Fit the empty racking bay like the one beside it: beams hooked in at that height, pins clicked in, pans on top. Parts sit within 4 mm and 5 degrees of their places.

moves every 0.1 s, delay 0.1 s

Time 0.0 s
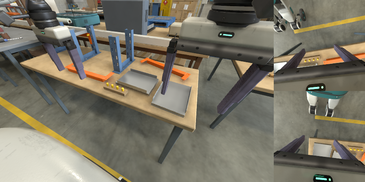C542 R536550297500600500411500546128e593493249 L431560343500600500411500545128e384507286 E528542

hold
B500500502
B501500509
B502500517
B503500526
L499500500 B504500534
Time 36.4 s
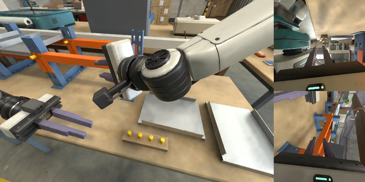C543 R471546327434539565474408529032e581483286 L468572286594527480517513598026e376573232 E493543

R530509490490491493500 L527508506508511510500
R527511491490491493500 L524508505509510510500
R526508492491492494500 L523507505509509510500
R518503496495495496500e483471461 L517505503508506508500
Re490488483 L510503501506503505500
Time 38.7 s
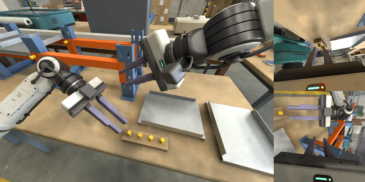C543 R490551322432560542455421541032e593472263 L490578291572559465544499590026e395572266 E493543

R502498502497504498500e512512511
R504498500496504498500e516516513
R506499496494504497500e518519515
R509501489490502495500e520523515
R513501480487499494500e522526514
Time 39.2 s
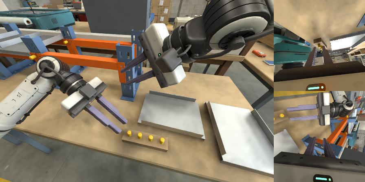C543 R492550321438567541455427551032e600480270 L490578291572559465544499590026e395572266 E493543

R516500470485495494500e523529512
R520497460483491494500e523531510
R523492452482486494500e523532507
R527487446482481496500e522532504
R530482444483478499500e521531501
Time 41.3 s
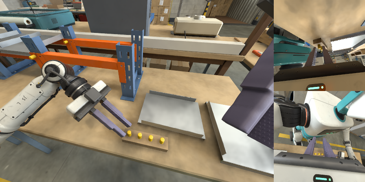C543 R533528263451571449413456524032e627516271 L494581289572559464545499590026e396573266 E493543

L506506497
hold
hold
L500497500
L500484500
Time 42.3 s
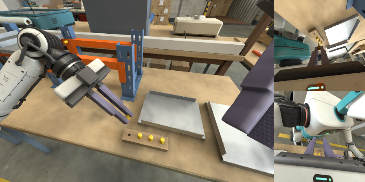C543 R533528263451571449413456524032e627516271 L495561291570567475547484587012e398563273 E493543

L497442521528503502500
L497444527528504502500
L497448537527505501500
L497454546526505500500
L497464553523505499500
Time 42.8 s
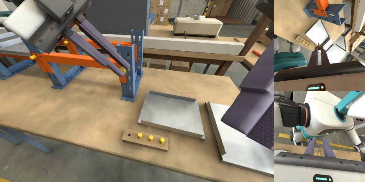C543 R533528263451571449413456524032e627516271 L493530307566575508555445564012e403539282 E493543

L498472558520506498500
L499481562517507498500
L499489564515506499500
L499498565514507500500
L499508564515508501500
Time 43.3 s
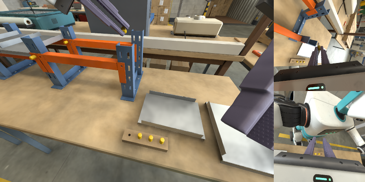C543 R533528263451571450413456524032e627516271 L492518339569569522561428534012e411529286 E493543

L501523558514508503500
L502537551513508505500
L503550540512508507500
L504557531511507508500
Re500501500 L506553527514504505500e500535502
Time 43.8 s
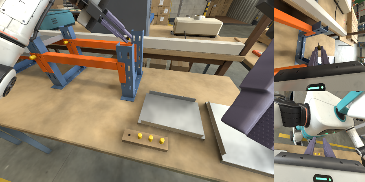C543 R533528263451571450413456524032e627516271 L492536366567569527571430506012e422529290 E493543

L508541525518501500500
L507521519518498496500
L505503510514497495500
L502498504507498496500
hold
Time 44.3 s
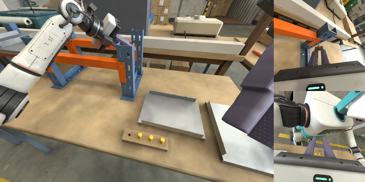C543 R533528263451571450413456524032e627516271 L496549376567558546570430486012e418547289 E493543

hold
L500500500500500500500
hold
L500500504
L500500509501499500500
L502499511
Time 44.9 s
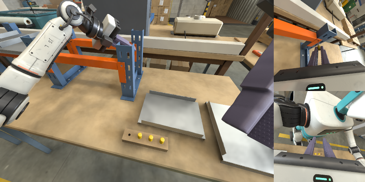C543 R533528263451571449413456524032e627516271 L495549377568557546569429486012e418547289 E493543

L502500510
L502500510
L503500513
L503500514
L503500515
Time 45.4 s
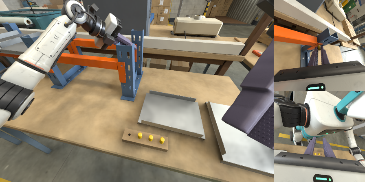C543 R533528263451571450413456524032e627516271 L496549382568557546569430486012e423545291 E493543

L502500512
L501500510
L500500503
L498500496
L498500494
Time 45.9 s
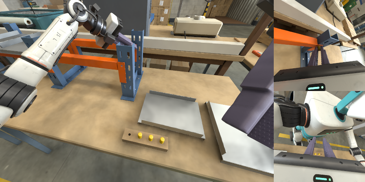C543 R533528263451571450413456524032e627516271 L497549383568558546570430486012e424544291 E493543

hold
hold
L500500499
L501500502500500500510
L501500502
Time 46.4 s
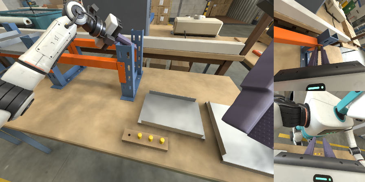C543 R533528263451571449413456524032e627516271 L496549382567556548569429485012e422545290 E493543

hold
hold
hold
hold
L499499499
L493494490
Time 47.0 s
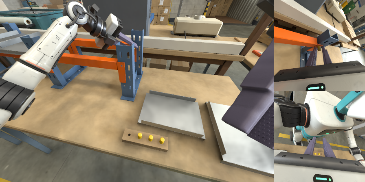C543 R533528263451571449413456524032e627516271 L497549383567556548569429485022e422545290 E493543

L489486479499500499504
L501473473494500494500
L517461470489499489500
L526459466483496489500
L527464462478493492500
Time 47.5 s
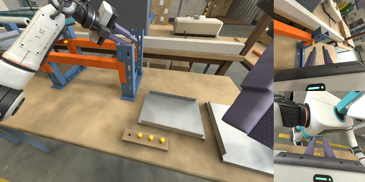C543 R533528263451571449413456524032e627516271 L498537372572554544563423492026e417544289 E493543

L523471460475491495500
L520479458473489498500
L516485454471488500500e515476503
L514492449470489502500e515481502
L506509447473493502500
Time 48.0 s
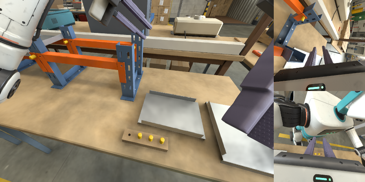C543 R533528263451571449413456524032e627516271 L510523349570565529552425541026e424530291 E493543

L497526449479497501500
L489539456487502500500
L485546463493506500500
L482550470497509499500
L480552474498510499500
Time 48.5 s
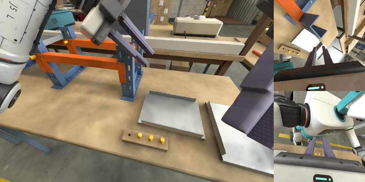C543 R533528263450571449413456524032e627516271 L509537323568573509552444564026e417541289 E493543

L480552474498509499500e476545480
L482548472493505500500e480539479
L492531469477492504500
L502515465463481510500
L504520460468483516500
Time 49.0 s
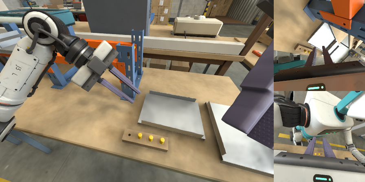C543 R533528263451571450413456524032e627516271 L500562307569572493555455570026e406561280 E493543

L501532459479490518500
L499532467488495514500
L498524477493498509500
L499513488497499505500
L500504497499500502500
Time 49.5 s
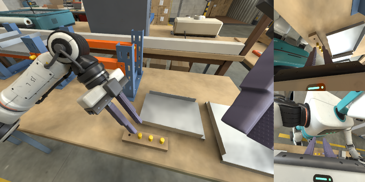C543 R533528263451571449413456524032e627516271 L501576289552582475545498589026e407561281 E493543

hold
hold
L505507498500500499500
L509514496
L510516495
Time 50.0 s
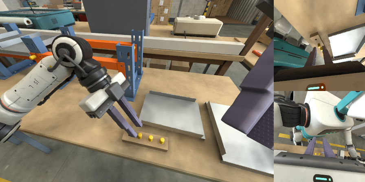C543 R533528263451571449413456524032e627516271 L502578287551582475545500590026e408562281 E493543

L509514496500500500474
L505508498
L501502499
hold
hold
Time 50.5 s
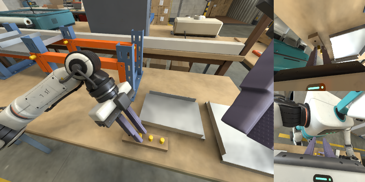C543 R533528263451571449413456524032e627516271 L505584286551582475545500589013e409565280 E493543

hold
L500497500
L500485500
L497473502501501499500e504487507
L481471511509502497500e487488498
L464475520518502494500e468492485
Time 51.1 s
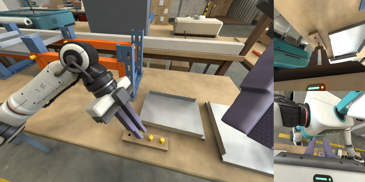C543 R533528263451571449413456524032e627516271 L505577286551582475545499589012e410562282 E493543

L452480525523502493500
L448485528525503493500
L447486529525503493500
L447486528525501494500
L447485528525500495500
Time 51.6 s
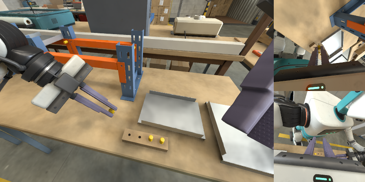C543 R533528263450571449413456524032e627516271 L479566299561579507546457578012e388561265 E493543

L447484528525500495500
L446484528524500495500e477505448
L446484529523499495500e484506452
L447485530523499495500e491508459
L447485530523499495500e498513469
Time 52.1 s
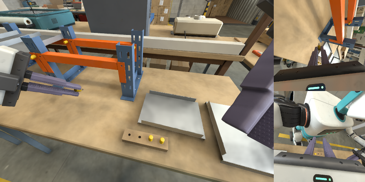C543 R533528263450571449413456524032e627516271 L449557314568561541540422549012e373563236 E493543

L447487531522498495500e504519482
L448489533521498494500
L448490534520498494500
L448491534520498494500
L450493533518498495500
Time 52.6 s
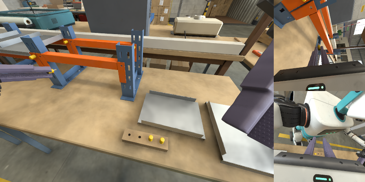C543 R533528263450571449413456524032e627516271 L419550331571532563530406514012e376573228 E493543

L453495532515498496500
L463498527
L476501520
L489501511
hold
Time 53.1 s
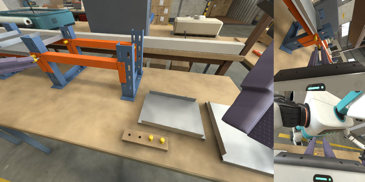C543 R533528263451571450413456524032e627516271 L396548346571514569524403494012e379573240 E493543

hold
hold
L500499500
hold
L501499502500499501500
L502499506
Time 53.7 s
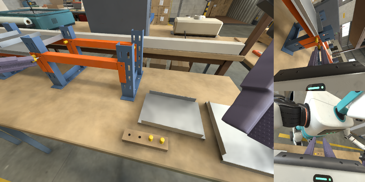C543 R533528263451571449413456524032e627516271 L395548347571514569525403494012e379573241 E493543

L502499509501499501500
L502500510
L502500510
L503499511
L503499512
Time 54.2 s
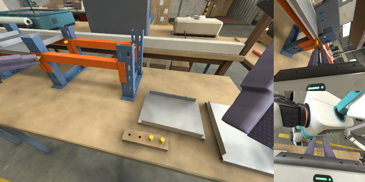C543 R533528263451571450413456524032e627516271 L396548351570515570526404494012e380572244 E493543

L503499515
L503499514
hold
L502499506
L500499498e501506495
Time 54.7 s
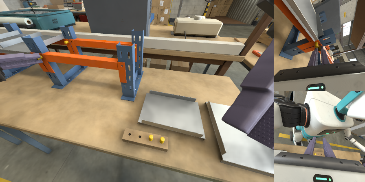C542 R533528263451571450413456524032e627516272 L396548354571515569526404494012e381570248 E493543

L499499494
hold
L500499496
L499499496
hold
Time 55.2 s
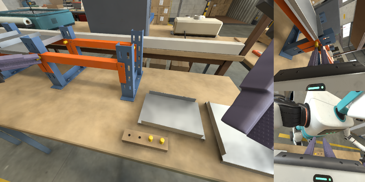C543 R533528263451571449413456524032e627516271 L396548352569514571526404494012e381572245 E493543

L499499498
L501499501
L501499503500500500510
hold
hold
hold
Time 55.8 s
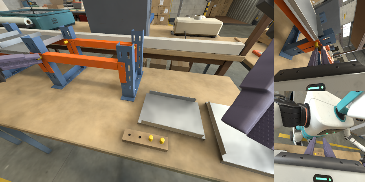C543 R533528263451571449413456524032e627516271 L396548353570515570526404494012e381572246 E493543

hold
hold
L496500494
L490499481499500500500
L500501471494502501504
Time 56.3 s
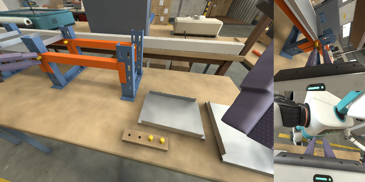C543 R533528263451571449413456524032e627516271 L395548351569515570526404494022e380572245 E493543

L526505467484507503500
L547509467477509504500
L555512469475508504500
L556513470475507504500e497490504
L556514472475505504500
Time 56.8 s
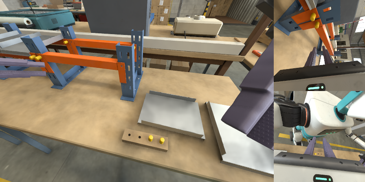C543 R533528263451571449413456524032e627516271 L415552334575540552532409525026e375567237 E493543

L556514472475503503500
L555514472476502503500
L555515473476501504500
L555515473476500504500
L555515472476500503500
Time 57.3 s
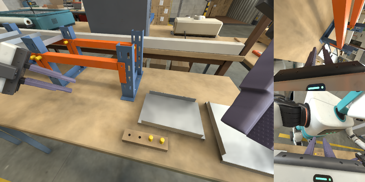C543 R533528263451571449413456524032e627516271 L446561319573564524539432562026e376563244 E493543

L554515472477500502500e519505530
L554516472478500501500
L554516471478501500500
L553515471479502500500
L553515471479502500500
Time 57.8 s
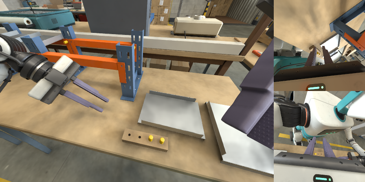C543 R533528263451571449413456524032e627516271 L476569304571570494541465584026e386565260 E493543

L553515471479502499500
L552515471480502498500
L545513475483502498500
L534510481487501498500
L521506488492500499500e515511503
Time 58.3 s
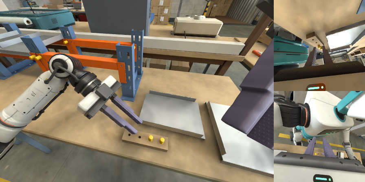C543 R533528263451571449413456524032e627516271 L504577289572561467545496589026e402572272 E493543

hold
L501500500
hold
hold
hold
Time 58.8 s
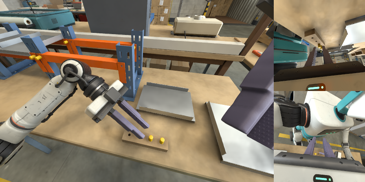C543 R533528263451571449413456524032e627516271 L508578287572559464544500590026e406575272 E493543

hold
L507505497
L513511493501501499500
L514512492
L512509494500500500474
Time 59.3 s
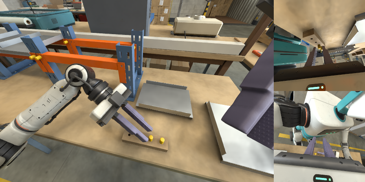C543 R533528263451571449413456524032e627516271 L511581285572559464545499589026e407577272 E493543

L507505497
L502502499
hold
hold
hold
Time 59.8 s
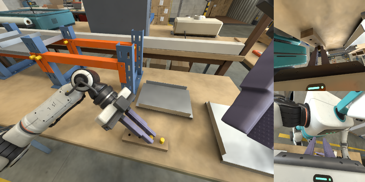C543 R533528263451571449413456524032e627516271 L514583284572559464545499589012e409578272 E493543

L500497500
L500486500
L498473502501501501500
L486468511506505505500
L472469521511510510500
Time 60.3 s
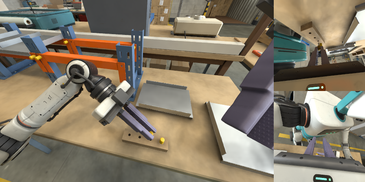C543 R533528263451571449413456524032e627516271 L512575285571561464546498589012e409575275 E493543

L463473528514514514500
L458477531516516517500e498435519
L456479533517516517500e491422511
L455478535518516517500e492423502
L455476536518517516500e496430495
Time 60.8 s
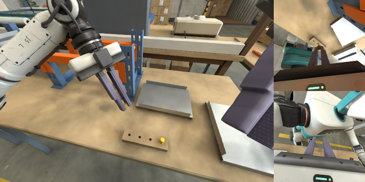C543 R533528263451571449413456524032e627516271 L490561301540587470570492571012e409543285 E493543

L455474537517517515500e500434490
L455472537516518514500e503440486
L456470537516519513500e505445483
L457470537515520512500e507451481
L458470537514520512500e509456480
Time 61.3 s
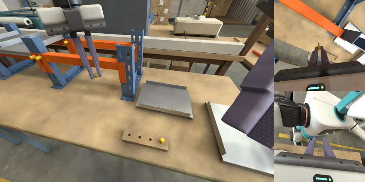C543 R533528263451571449413456524032e627516271 L465546321507599490591497540012e409508280 E493543

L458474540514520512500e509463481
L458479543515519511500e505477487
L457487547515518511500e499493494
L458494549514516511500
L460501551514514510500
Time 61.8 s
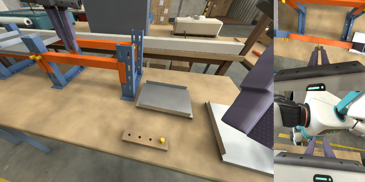C543 R533528263451571449413456524032e627516271 L441534343487598517599512507012e413492272 E493543

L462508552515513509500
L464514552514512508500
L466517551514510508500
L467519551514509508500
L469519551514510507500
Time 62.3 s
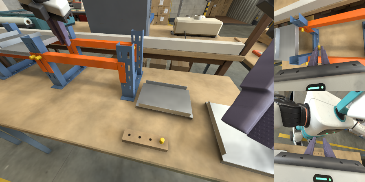C543 R533528263451571450413456524032e627516271 L419539370477587543595529491012e408499274 E493543

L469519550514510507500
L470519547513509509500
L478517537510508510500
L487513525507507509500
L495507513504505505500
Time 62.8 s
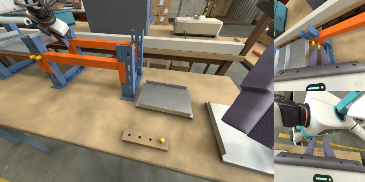C543 R533528263451571450413456524032e627516271 L403548393473572564587547484012e405509277 E493543

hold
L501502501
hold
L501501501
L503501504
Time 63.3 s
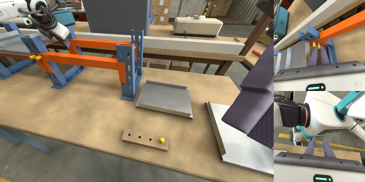C543 R533528263451571449413456524032e627516271 L402549395473570566585550482012e404511278 E493543

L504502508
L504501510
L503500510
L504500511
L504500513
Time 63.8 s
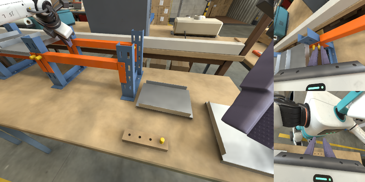C543 R533528263451571450413456524032e627516271 L403549400472570566585550483012e409513282 E493543

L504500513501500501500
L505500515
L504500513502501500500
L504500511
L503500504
